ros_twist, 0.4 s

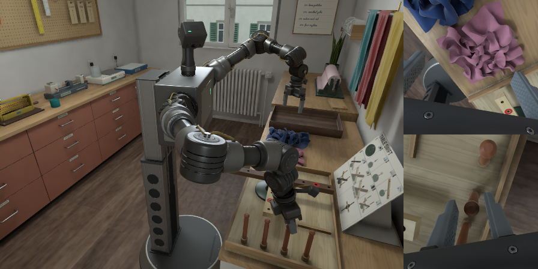R 500 -422 146, 28 10 -96, 34 -94 0, 34. L 551 349 272, 0 0 -100, 61 -79 0, 110. Base. Camera 353 -1089 789, -19 87 -45, 98 22 0

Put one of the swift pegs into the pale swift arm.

right_twist: {linear: {x: 0.000, y: 0.000, z: -0.046}, angular: {x: 0.00, y: 0.00, z: 0.00}}
right_gripper: {position: 0.034}
left_twist: {linear: {x: 0.000, y: 0.000, z: 0.000}, angular: {x: 0.00, y: 0.00, z: 0.00}}
left_gripper: {position: 0.110}
cmd_vel: {linear: {x: 0.000, y: 0.000}, angular: {z: 0.000}}
